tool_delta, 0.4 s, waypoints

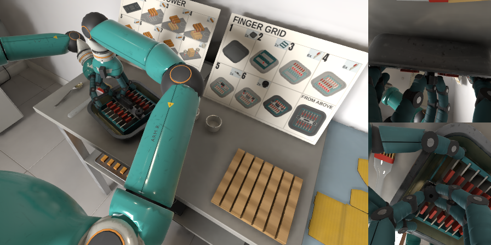R -218 529 549, -1 100 1, 99 1 -11, 15, tips 0 -16 145, 12 17 146, -12 15 145. L -219 545 554, 63 49 -60, 67 6 74, 126, tips 0 74 146, 12 -73 146, -12 -73 146. Camera 594, 3 78 63, 100 -4 0

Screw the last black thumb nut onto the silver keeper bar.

R501500501500499533503t500498500i500503500m500502500 L505500502500500500499t500499500i500502501m500500500
